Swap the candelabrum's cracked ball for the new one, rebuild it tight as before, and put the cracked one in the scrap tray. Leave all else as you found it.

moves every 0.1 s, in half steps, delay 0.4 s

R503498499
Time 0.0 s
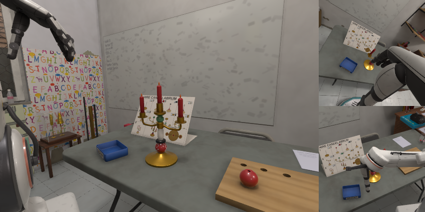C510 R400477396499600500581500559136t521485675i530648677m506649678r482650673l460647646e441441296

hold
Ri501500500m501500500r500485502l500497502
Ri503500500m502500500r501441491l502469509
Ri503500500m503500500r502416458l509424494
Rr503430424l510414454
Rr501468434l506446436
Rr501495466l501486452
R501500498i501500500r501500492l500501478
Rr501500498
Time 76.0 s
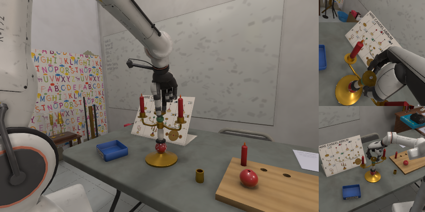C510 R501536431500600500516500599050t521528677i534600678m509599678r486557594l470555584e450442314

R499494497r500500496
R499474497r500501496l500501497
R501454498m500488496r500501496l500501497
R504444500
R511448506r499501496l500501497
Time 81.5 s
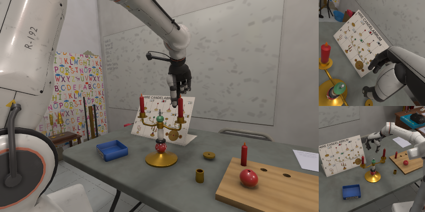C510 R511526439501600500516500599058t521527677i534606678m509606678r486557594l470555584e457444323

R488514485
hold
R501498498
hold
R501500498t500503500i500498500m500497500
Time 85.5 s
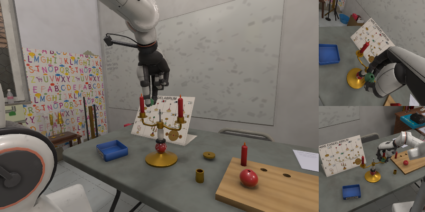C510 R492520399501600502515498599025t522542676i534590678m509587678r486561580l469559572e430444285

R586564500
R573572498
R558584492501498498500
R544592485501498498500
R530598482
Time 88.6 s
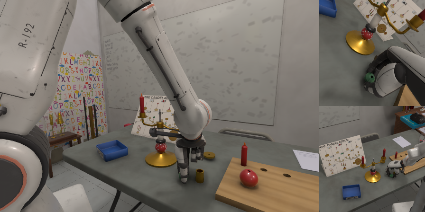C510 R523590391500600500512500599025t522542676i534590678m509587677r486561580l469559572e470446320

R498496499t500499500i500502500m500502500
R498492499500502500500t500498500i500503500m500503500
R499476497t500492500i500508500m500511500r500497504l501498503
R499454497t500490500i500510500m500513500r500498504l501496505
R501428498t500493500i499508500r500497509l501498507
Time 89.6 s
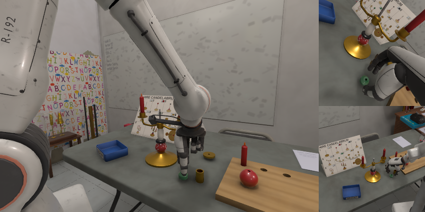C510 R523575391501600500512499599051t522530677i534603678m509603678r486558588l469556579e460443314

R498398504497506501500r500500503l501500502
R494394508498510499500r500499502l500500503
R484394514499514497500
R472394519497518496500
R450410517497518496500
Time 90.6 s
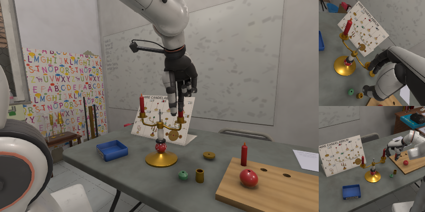C510 R512523395504600499531500595052t522530677i533603678m509603678r486557594l469556585e432442291

R457514556496516498500
R488522584496516498500
R514526598498516499500
R530526599501514498500
R539526595
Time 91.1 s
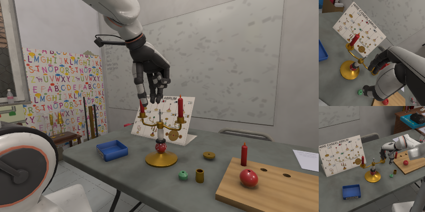C510 R491520401508600496548500588052t522530677i533603678m509603678r486557594l469556585e433445279

R541526582503502499500
R530532554
R520538531
R511540510
R505540498
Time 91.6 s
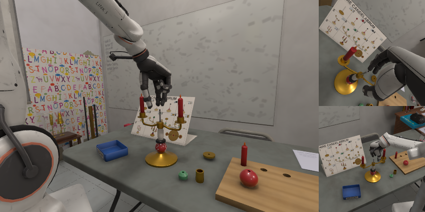C510 R498527427508599492556502583052t522530677i533603678m509603678r486557594l469556585e445441306

R503526495
hold
hold
hold
hold
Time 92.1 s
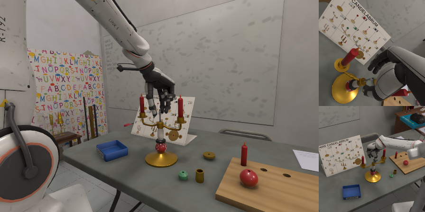C510 R500537432509599494556500583052t522530677i533603678m509603678r486557594l469556585e447441313

hold
R502498496
hold
R500500496
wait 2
R501508498t500505500i500496500m500496500
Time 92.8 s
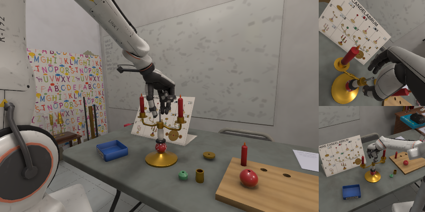C510 R501537432509599494556500583052t522530677i533603678m509603678r486557594l469556585e447441313

R500520496
R500532496t500505500i500496500m500496500
R502538496t500504500i500496500m500496500
R502542496t499504500i500496500m500496500
R499536497t499504500i500496500m500496500
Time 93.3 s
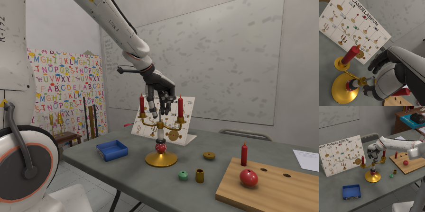C510 R500540431509599494556500583044t522534677i533600678m509599678r486557594l469556585e447441313

R499526497t500504500i500496500m500496500
R499518497t500504500i500496500m500496500
Rt500505500i500496500m500496500
Rt500505500i500496500m500496500
Rt500499500i500496500m500496500
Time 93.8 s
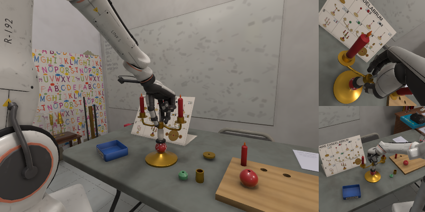C510 R501549431509599494556500583034t521539677i533594678m509594678r486557594l469556585e449442317

R501498498i500496500m500496500
Rt500499499i500495500m500499500
Ri500495500m500501500
Rt500507499i500499500m500498500
Rt501515497i499496498m500494498r500501497l501500497
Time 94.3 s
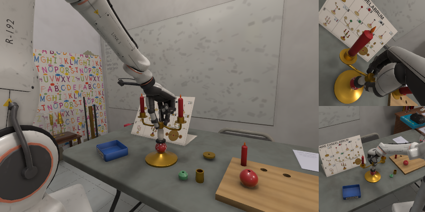C510 R501551431509599494556500583027t521540677i533588678m509588678r486557594l469556585e449442317

Rt502523494i498492496m500490496r500500496l501501496
Rt502520494r500500496
R501494498t501515496i499492498m499493497r500500496l501501496
R501474498r500500496
R501448498t501516496r500500496l501501497
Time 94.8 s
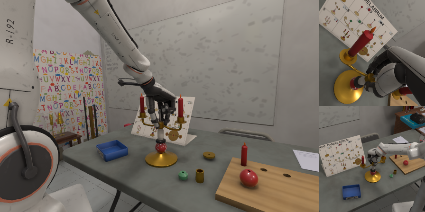C510 R501551431509599494556500583023t521543676i534587678m509587678r486557591l470556582e449442317

R501422498t502518495i498491497m500492497r500501496l500501497
R501406498t502521494i498490496m500491496r499501496l500501497
R501404498i498489496m500490496r499501496l500501497
R505408498r499501496l500501497
R524426488l500501497
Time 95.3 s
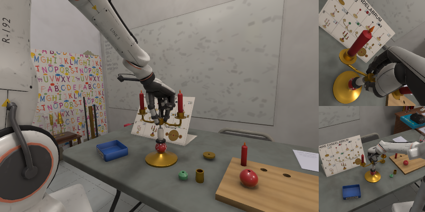C510 R501539431509599494556500583022t522543676i534587678m509587678r486558585l470558576e448441313

R547448475
R570478460r500502499
R588502453
R595520448
R592530449500500500500
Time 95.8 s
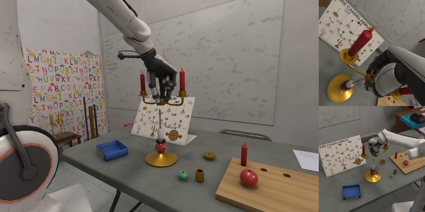C510 R508521427509599494556500583022t522543676i534587678m509586677r486558580l469560572e446441308

R592536449500498500500
R591538451
R586540452
R584544451
R586548452501500498500
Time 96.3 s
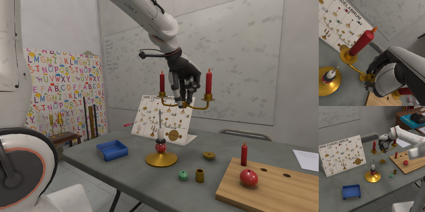C510 R533529414508600494555500583022t522543676i534587678m509586677r486560580l469560572e449441310

R585550454501498498500
R582552455
R580554456
R579556458501500498500
R577560457
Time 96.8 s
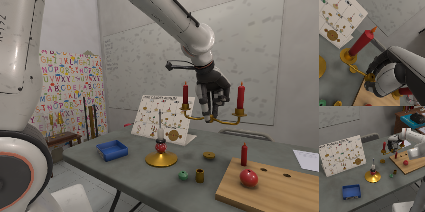C510 R555541403508600494554500584022t522543676i534587678m509586678r486560580l469560572e460443316

R573562459501498498500
R573566459
R569570464
R562574467
R547576475
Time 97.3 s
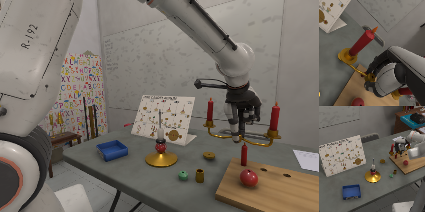C510 R577558392508600494553501585022t522543676i534587678m509586678r486560580l469560572e477449321

R532570483
R515554492
R504532497
R496512503
hold
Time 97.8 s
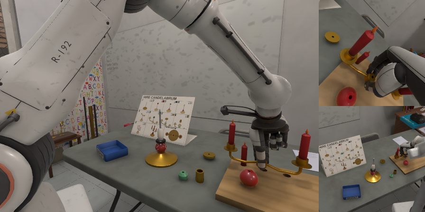C510 R593581383508600494553501585022t522543676i534587678m509586678r486560580l469560572e494459324

R496496500501498498500
hold
R498496499500500500500t501521494r499501499
hold
hold
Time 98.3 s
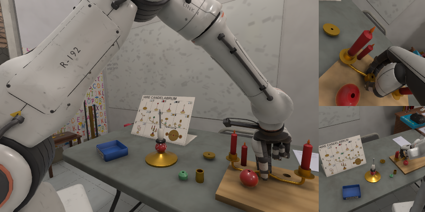C510 R593584383509599495553500585022t522543676i534587678m509586677r486560580l469560572e496461324

hold
hold
R497496501
R495496502
hold
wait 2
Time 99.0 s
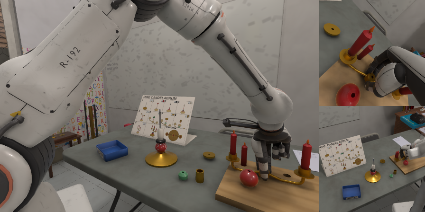C510 R593584383509599494553500585022t522543676i534587678m509586677r485561579l469560572e496461324

R500498500500498500500t500511497i499495498m500495498
R500498500500496500500t499500500i500499500m500499500
R499498497t500499500i500501500m500501500
R499498497500500500500t500499500i500502500m500502500
R499498497500502500500t500499500i500502500m500502500
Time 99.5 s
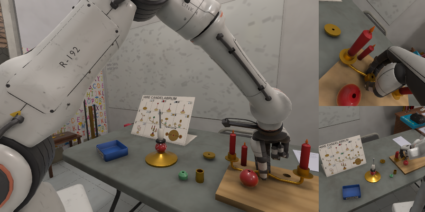C510 R593584384509599494552500585022t521543676i534587678m509586678r485561579l469560572e496461324

R498494499500504500500t500498500i500503500m500503500
R498480499t500493500i500508500m500509500r500500504l501498505
R498462499t500494500r500498505l500498504
R498438499r500497510l501497508
R498426499l500499505
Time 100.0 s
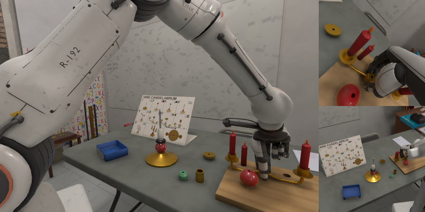C510 R593583384509599494553500585029t521540677i534591678m509590678r485561579l469560572e496461324

R498434499r500500505l500500504
R499456497r500500503l501500502
R501492498t500501500r500500503l501500502
R500516500l501500502
R498518499r500500502l500500502
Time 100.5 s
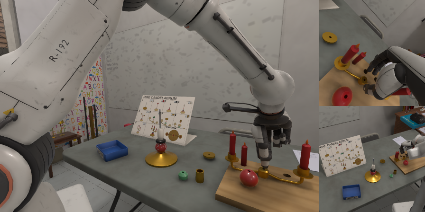C510 R593567384509599495553500585042t521535677i534597678m509598678r485558590l469557581e490456322

hold
Rl501499501
R498500499l501499501
hold
Rt500494501i499508502m500495497
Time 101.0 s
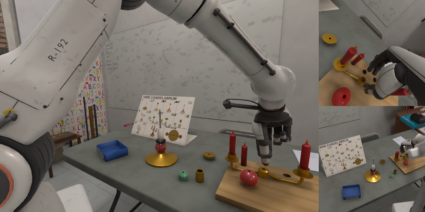C510 R593569384509599494553500585041t521535677i534597678m509598678r486558593l469556584e490456322

Rt500479503i496524504m498476480
Rt500462501i495540501m499466456
Rt500458498i491539497m500471444
Rt500469496i491526495m502491456
Rm501498478
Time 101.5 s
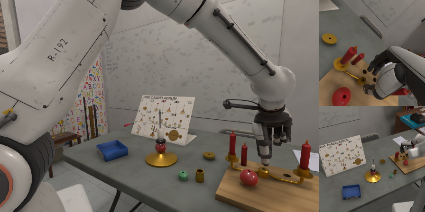C510 R593569384509599494553500585049t521528678i533608681m508588672r486557594l470555584e490456322

Rm501499491
Rm500500493
R497494501t500502501i499497501
R489480503t500508501i499492501m500501497
R478462511t501513501i500488501
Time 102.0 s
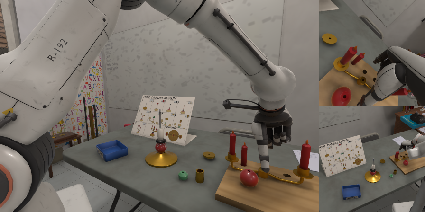C510 R593569384509599494553500585098t521484675i522647677m509561610r486557594l470555584e490456322

R458450525t500513501i500490500
R438450537500498500500t500509501i500494499
R423454543501496503500i500493499
R417458547503492506500t500503498i500489500
R419464548506490510500t500508499i500489500
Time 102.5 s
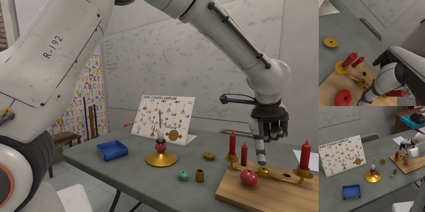C510 R586561388509599495553500585077t521499679i521633678m509562605r486557594l470555584e485453321

R419468548507488513500t500510500i500489500
R414470548506486514500t500511500i500489500
R415472546506486514500t500511500i500489500
R415476546506486514500t500510500i500489500
R413480545508484515500t500510500i500495500
